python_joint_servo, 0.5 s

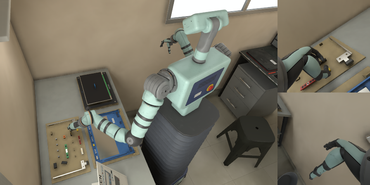R joints 20 18 4 115 56 -120 49, 467 -277 1062, 0 0 -100, 100 0 0, 81, tips 13 -10 103, 18 89 104, 3 90 105. L joints -14 27 19 92 22 -63 86, 309 574 855, 29 -8 -95, -26 -96 0, 7, tips 14 -25 91, 15 -53 92, 5 -36 62. Torso joints 400. Base. Camera -448 761 2005, 51 -45 -73, -59 -80 9
right.servo_j([0.344, 0.313, 0.073, 2.012, 0.985, -2.087, 0.863])
right.gripper.move(0.081)
right.move_thumb(0.013, -0.010, 0.103)
right.move_index(0.018, 0.089, 0.104)
right.move_middle(0.003, 0.090, 0.105)
left.servo_j([-0.245, 0.467, 0.340, 1.600, 0.383, -1.107, 1.502])
left.gripper.move(0.007)
left.move_thumb(0.014, -0.025, 0.091)
left.move_index(0.015, -0.053, 0.092)
left.move_middle(0.005, -0.036, 0.062)
torso.move(0.400)
base.move(0.000, 0.000, 0.000)

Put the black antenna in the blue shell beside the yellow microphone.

right.servo_j([0.343, 0.313, 0.073, 2.012, 0.984, -2.086, 0.862])
left.servo_j([-0.253, 0.556, 0.355, 1.495, 0.458, -1.011, 1.441])
left.gripper.move(0.006)
left.move_thumb(0.014, -0.026, 0.091)
